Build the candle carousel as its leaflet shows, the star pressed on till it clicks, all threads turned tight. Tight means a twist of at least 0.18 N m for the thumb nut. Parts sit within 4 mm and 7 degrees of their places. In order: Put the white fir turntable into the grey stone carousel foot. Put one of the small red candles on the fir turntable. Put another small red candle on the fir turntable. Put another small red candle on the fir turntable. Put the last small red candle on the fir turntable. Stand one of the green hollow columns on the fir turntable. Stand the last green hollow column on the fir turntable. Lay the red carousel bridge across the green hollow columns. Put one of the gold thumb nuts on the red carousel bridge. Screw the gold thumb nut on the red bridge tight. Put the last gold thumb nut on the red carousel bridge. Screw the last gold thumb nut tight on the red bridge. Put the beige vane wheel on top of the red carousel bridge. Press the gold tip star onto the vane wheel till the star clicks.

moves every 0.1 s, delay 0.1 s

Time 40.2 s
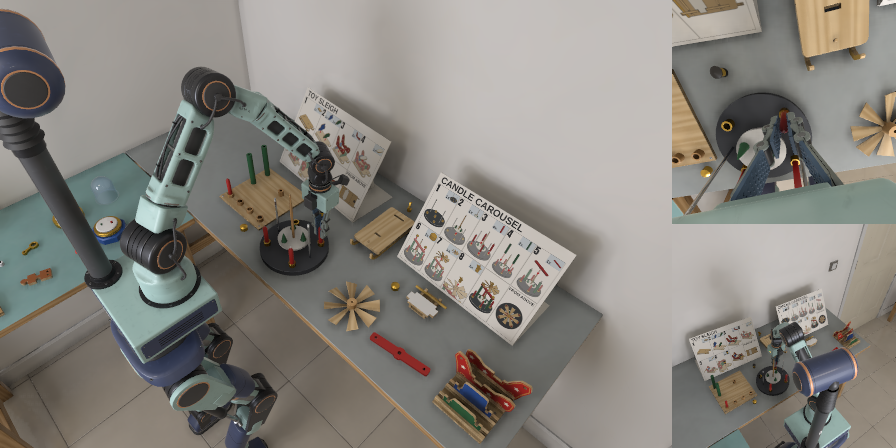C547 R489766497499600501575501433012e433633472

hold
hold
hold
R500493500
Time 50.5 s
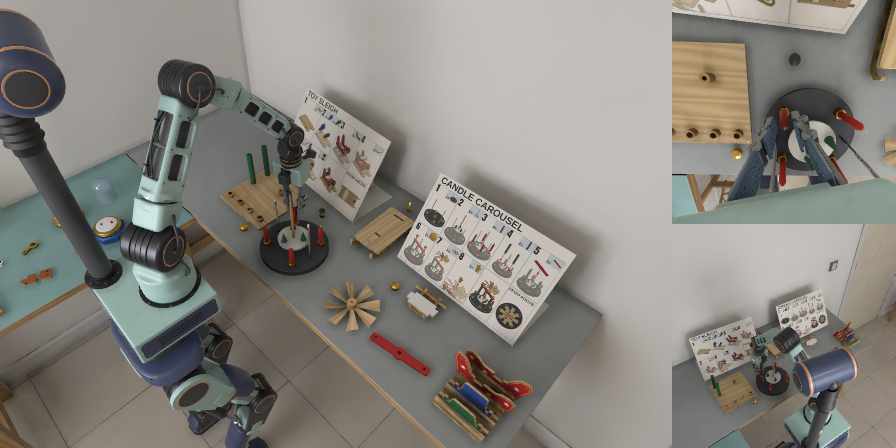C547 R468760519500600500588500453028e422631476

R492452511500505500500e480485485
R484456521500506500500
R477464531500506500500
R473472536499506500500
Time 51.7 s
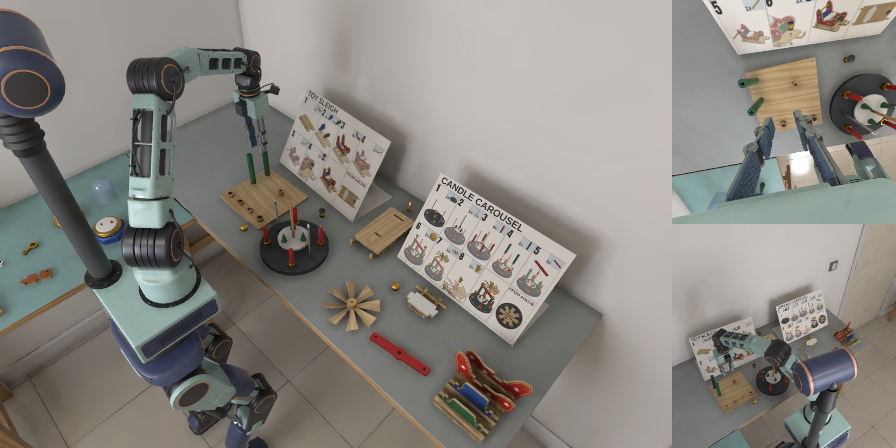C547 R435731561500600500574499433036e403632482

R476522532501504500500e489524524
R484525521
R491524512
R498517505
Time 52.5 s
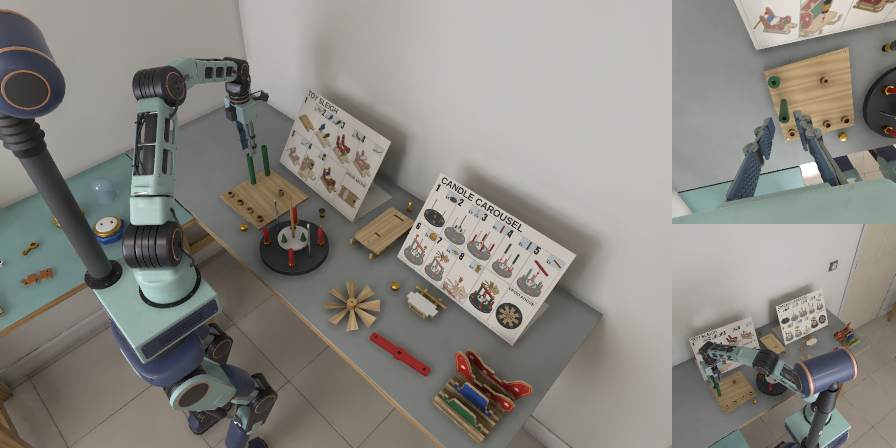C547 R425744573500600500571500430036e399644495

hold
R500509500
R500518499500501501500
R500522499
R501520500
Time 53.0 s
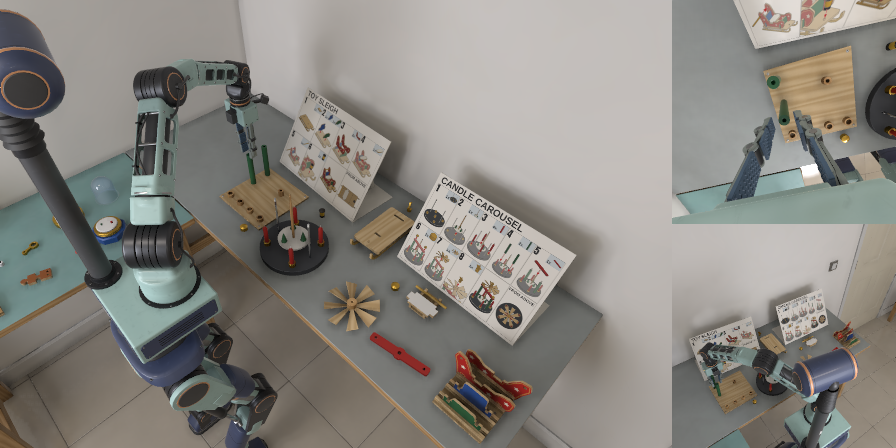C547 R425748573500600500571500429036e399645496

R500514500
R500508500
hold
R500501500
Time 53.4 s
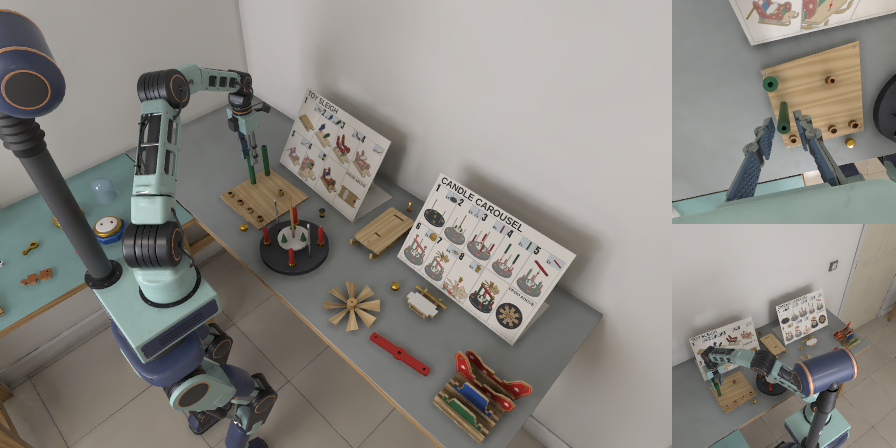C547 R425755573499600500571501429036e400647497

R500500500500500500478
R500500500
hold
hold
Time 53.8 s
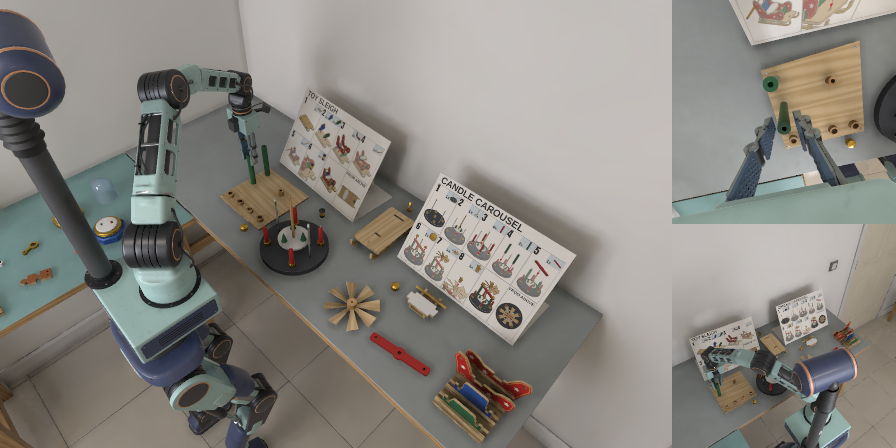C547 R425755573499600500571501429030e400648497

hold
hold
R500500500500500500492
hold
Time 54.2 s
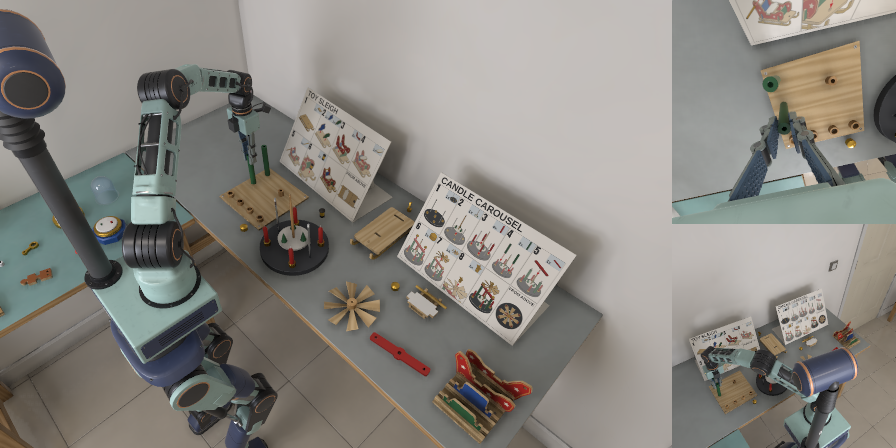C547 R425755573499600500571501429019e400648497

hold
R500488500
R500474500
R500460499
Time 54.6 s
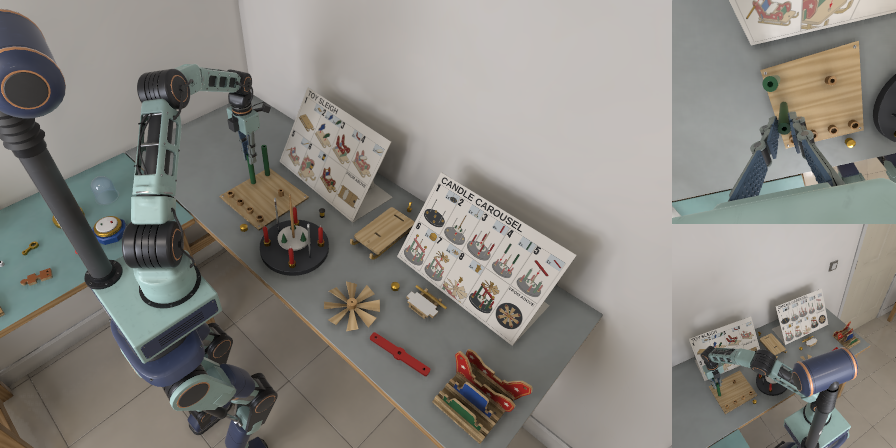C547 R425753573499600500571501429019e400647497

R501452498
R505449491
R510452483
R513456474
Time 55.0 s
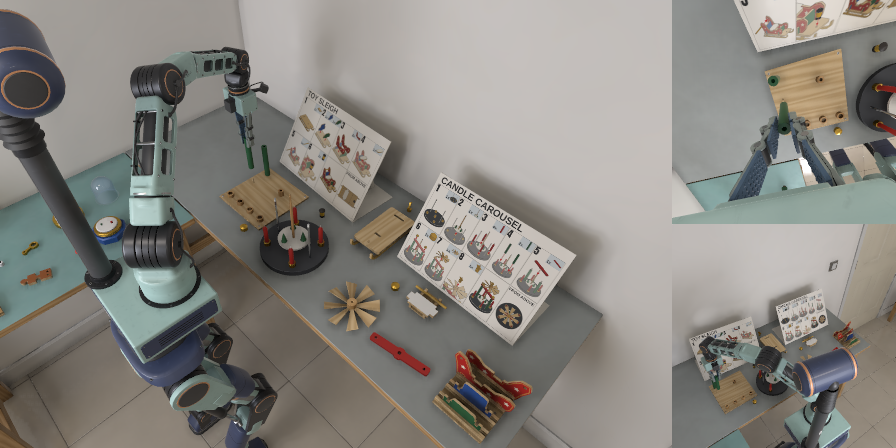C547 R426733571500600501571501429019e400639490

R515461469
R518464467
R519465465e501479471
R519466464
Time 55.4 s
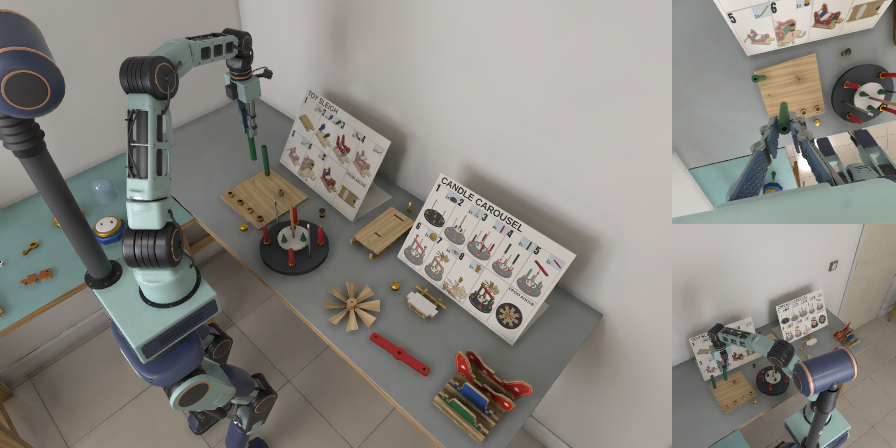C547 R433715558499600501571501429019e402628478

R519466463
R521469462
R521472461
R521477458
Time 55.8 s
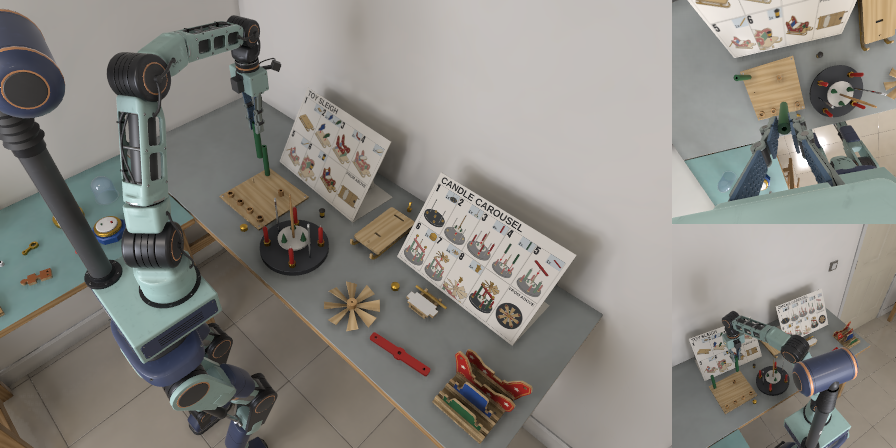C547 R442701542500600501571501429019e403620464

R522484455
R522495455
R521505456
R516516465
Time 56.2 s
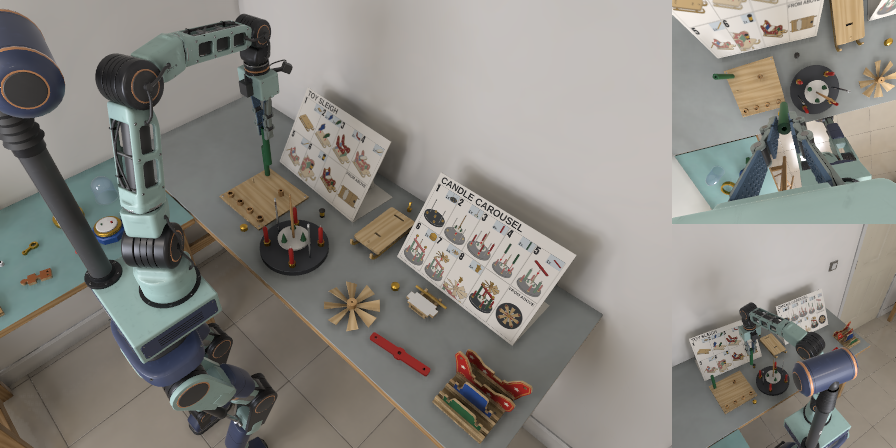C547 R451694523500600501571501429019e404615449

R510523477
R505525490499500500500
R502523497
R500516500
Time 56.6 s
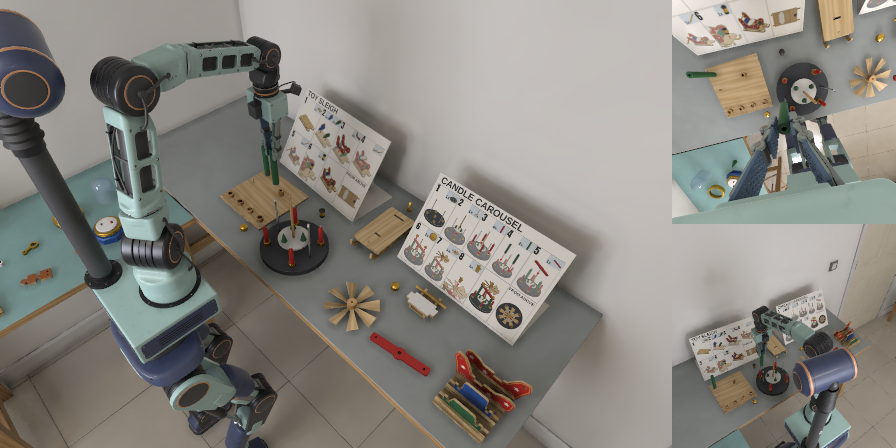C547 R457703512499600500571501429019e405613444

R500509500
R499504500
hold
hold
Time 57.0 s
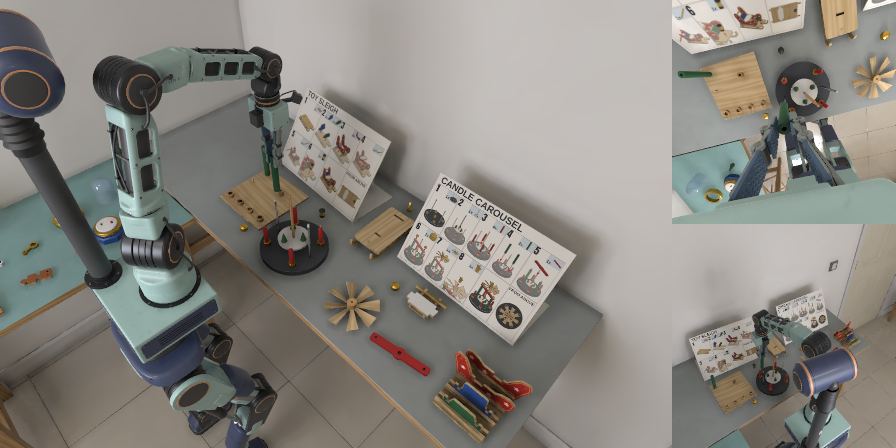C547 R457708512499600500571500429019e405614445

hold
R497500495501500500500
R493500492
R494500493
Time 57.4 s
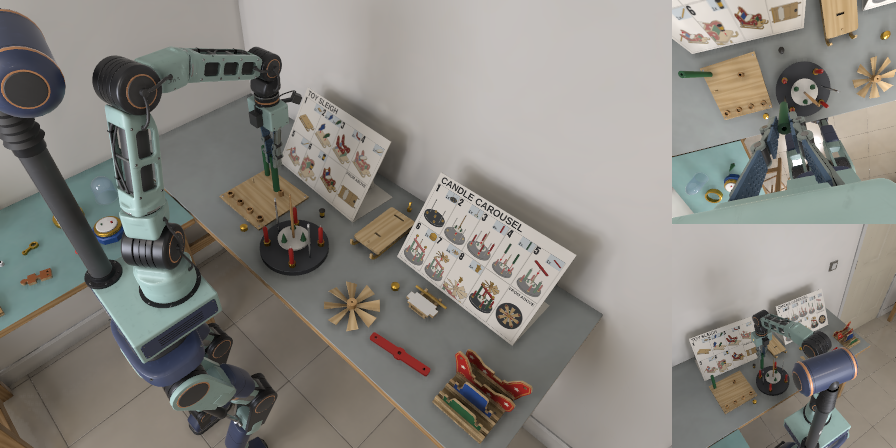C547 R456708512499600500571501429019e405613444

R498502498
R500511500500500500500
R500517500
R500515500
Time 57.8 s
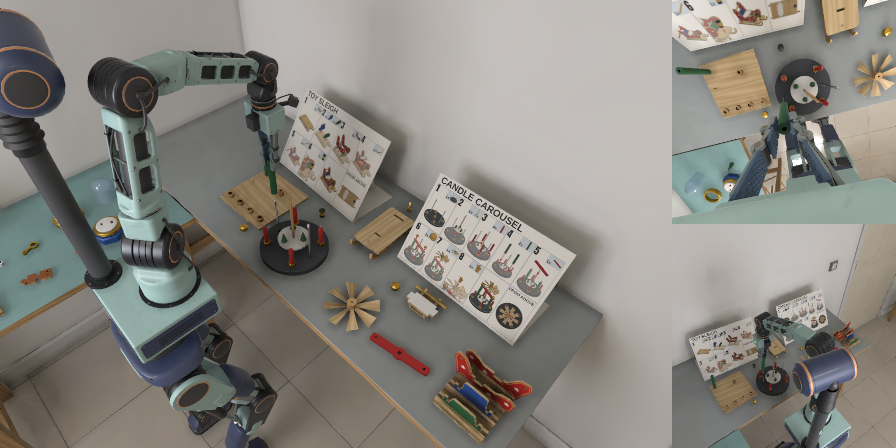C547 R455710510500600501571501429019e405613442

R500511500
R500507500
R500505500
hold
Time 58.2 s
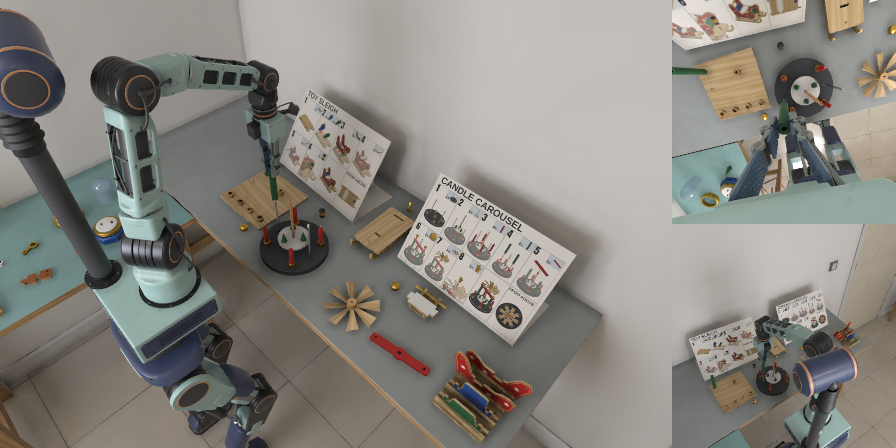C547 R455715510500600501571501429019e405613444

R500501500
hold
hold
R500511500
R500523500
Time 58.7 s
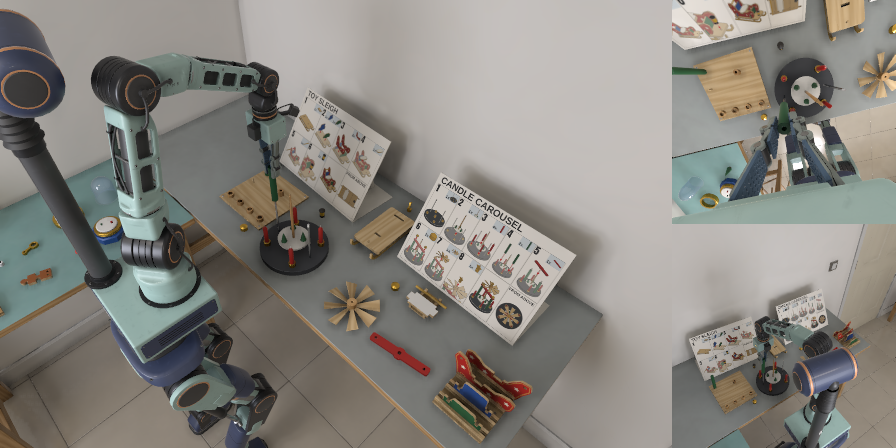C547 R455716510500600501571501429019e405613444

R500532500
R500536500
R500538500e502507522
R500540500
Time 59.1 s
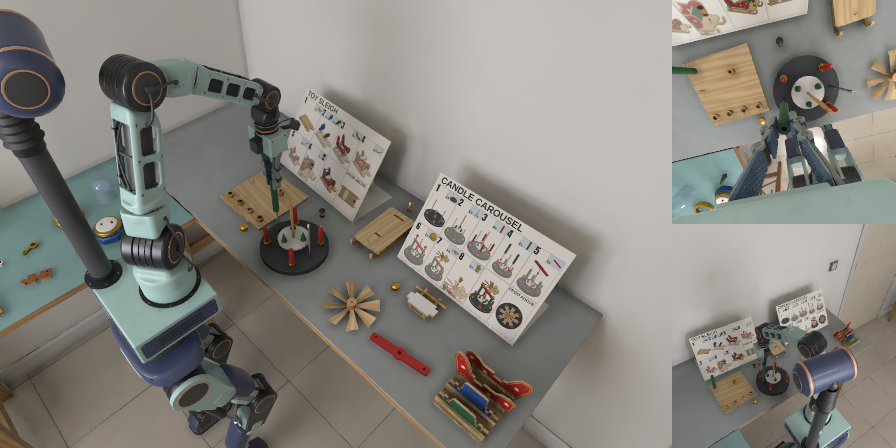C547 R455729510499600501571501429019e407615450

R499539500
R500535500
R500528500
R499520500
